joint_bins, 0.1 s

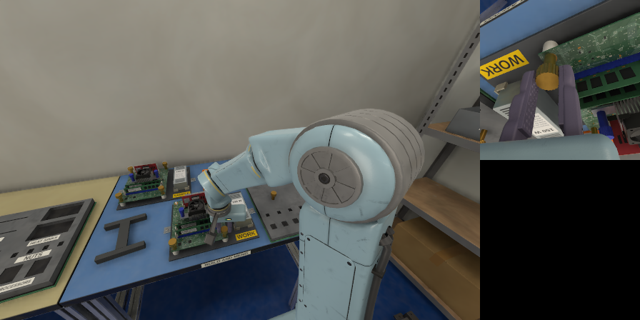R joints 9 7 31 127 -19 56 23, 383 120 46, 0 0 -100, 21 98 0, 21. Torso joints 386. Camera 26 160 526, 81 -23 -53, -28 -96 0

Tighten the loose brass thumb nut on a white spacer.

124 128 123 127 128 128 165 0 128
